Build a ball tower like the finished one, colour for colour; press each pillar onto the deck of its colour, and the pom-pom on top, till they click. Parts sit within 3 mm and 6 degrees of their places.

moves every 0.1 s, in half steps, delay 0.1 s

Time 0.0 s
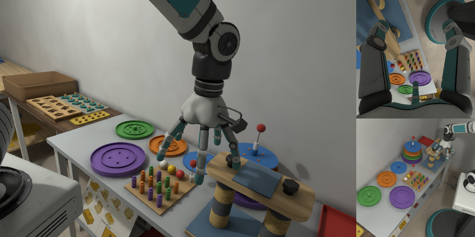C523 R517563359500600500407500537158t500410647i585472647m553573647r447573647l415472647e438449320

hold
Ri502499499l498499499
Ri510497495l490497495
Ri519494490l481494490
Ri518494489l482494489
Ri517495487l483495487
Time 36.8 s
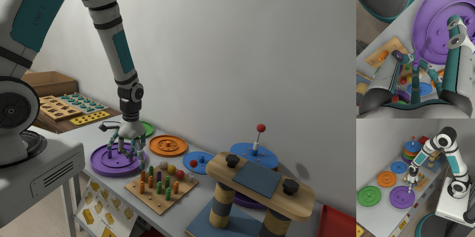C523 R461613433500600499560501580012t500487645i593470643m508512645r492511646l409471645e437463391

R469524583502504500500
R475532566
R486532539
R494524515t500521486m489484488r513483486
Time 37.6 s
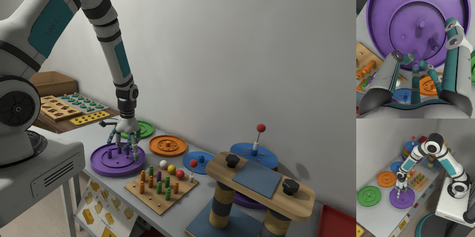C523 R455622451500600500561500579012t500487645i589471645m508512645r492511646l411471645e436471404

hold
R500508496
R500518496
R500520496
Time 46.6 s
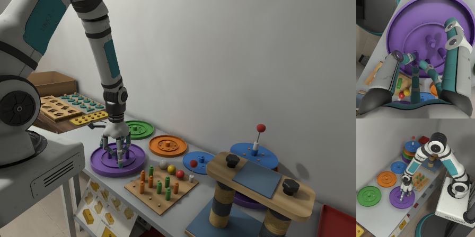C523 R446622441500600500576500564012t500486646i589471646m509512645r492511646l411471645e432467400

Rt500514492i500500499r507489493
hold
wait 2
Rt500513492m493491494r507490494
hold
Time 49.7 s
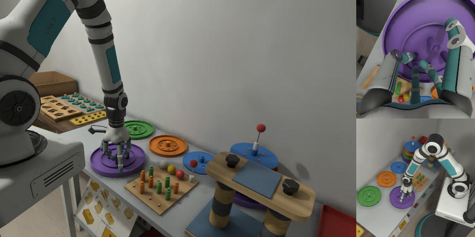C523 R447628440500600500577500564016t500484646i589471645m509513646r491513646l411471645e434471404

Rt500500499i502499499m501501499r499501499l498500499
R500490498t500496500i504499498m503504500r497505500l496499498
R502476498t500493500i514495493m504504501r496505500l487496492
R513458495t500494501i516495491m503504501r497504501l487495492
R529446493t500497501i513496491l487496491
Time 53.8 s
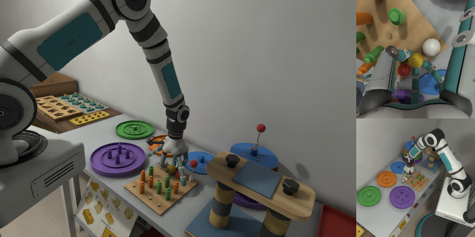C523 R505631434500600500577500564033t500476646i611464630m514520646r486519646l388464630e465483396

Ri494502505m496494497l506502505
Rt500507497i494502505l506502505
R498490500i494502505l506502505
R496478500i494502504l506502504
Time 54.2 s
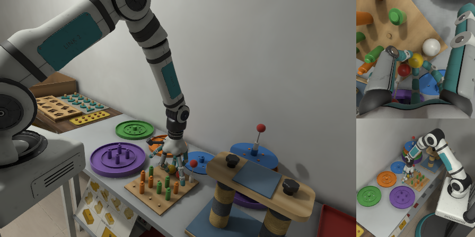C523 R505631434500600500577500564031t500477645i604466637m514520646r486519646l396466637e465482396

R488460497i494502504l506502504
R474446495l507502504
R442444494500498502500i495501503l507502504
R416452491498496502500
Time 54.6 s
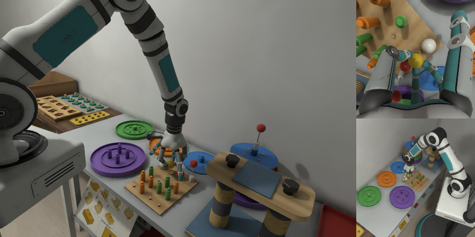C523 R501622434500600500576500564031t500477646i598468641m514520646r486519646l404469642e458474393

R401466489498494502500i497501502l505502503
R396476491498494504500
R394484491498494504500
R395490489498494504500
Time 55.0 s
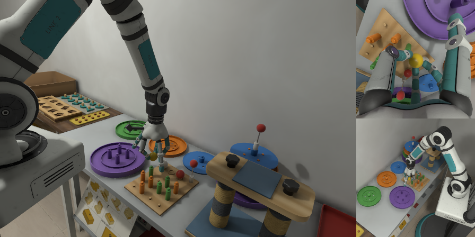C523 R479616432499600498574502567031t500477646i594469643m514520646r486519646l409471645e445466390

R395498487498494504500
R395502489498494504500
R397508489498494504500
R399512489498496504500
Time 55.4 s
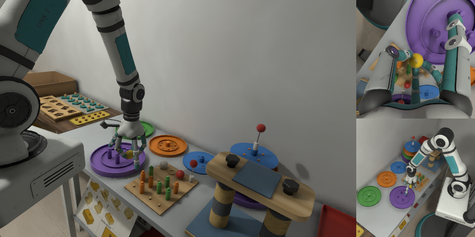C523 R459615430497600497571504570031t500477646i594469643m514520646r486519646l410471645e437463391

R411520490500498504500
R427528490500498504500
R454528493
R480522496
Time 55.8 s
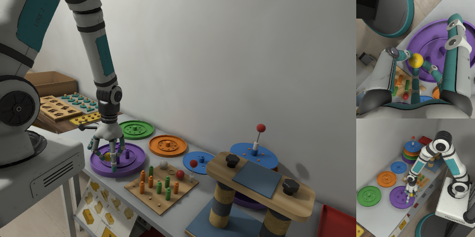C523 R438621428496600495569507572031t500477646i594469643m514520646r486519646l410471645e429464396

R494512495
hold
hold
hold
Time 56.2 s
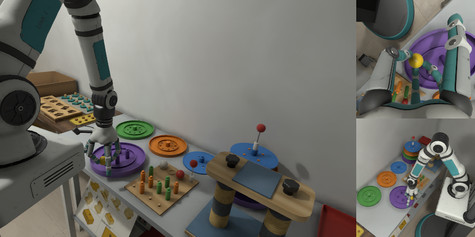C523 R436623428495600495569507572031t500477646i594469643m514520646r486519646l410471645e429465398

hold
hold
hold
R502498498
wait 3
R504516496
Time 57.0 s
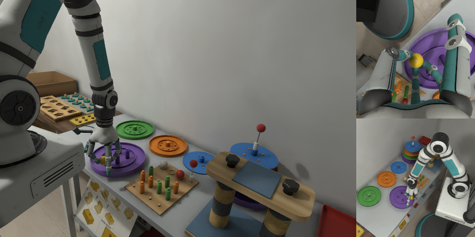C523 R436623428495600495569507572031t500477646i594469643m514520646r486519646l410471645e429465398

R505530494
R503528494
R502516496t500505498m497496498r504496498
R500508498t500502499m499499499r501499499
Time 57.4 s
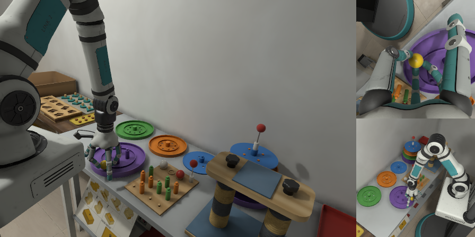C523 R437629428495600495569507572031t500476646i594469643m514520646r486519646l410471645e431469402

R500504498t500499500m500501500r499500500
Rr499501500
Rt500499500m501501500
Rr500501500
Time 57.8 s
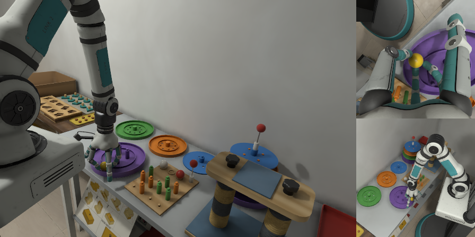C523 R437629428495600495569507572035t500475646i594469643m515521646r485520646l410471645e431469403

Rt500497500m502502500r498502500
Rt500496500m502503500r498503500
Ri508498495r497504500l491497495
Rt500498500i510497493m502502500l485495490
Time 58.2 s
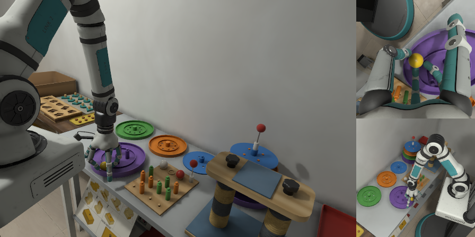C523 R437629428495600495569507572041t500471646i596469642m517523646r483523646l408470644e431469403

R500488498t500498500i509497493l484495489
R502476498i509497493l488496491
R501458506i510497492l491497493
R504444519t500500501i508497493m500500501r501499500l494498495
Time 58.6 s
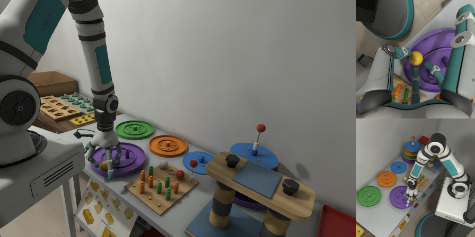C523 R437625429495600495569507572045t500469646i608465633m518524646r482525646l391465632e430466399

R509444551t500504500m498497500r503496500
R511454582500498498500t500504500m497497500
R513468602500496498500t500505500m497496500r503496500
R514478608502496498500t500504500m497496500r503497500
